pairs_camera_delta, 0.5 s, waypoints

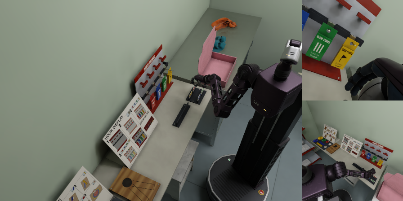R 326 -124 1904, -27 52 81, -60 -75 28, 14, tips 13 26 104, 20 53 105, 6 53 105, -8 34 55, -18 33 50. Base. Camera 1527, -6 -66 -75

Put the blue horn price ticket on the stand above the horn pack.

position x=+46 y=+60 z=+33 rotation rx=+13.6 ry=+11.3 rz=-32.4 grip=+2 thumb thumb_x=+0 thumb_y=-1 thumb_z=+1 index index_x=+0 index_y=+1 index_z=+0 middle middle_x=+0 middle_y=+1 middle_z=+0 ring ring_x=+0 ring_y=+0 ring_z=+0 little little_x=+0 little_y=+0 little_z=+0 | base forward=+0 left=+0 turn_left=+0.0
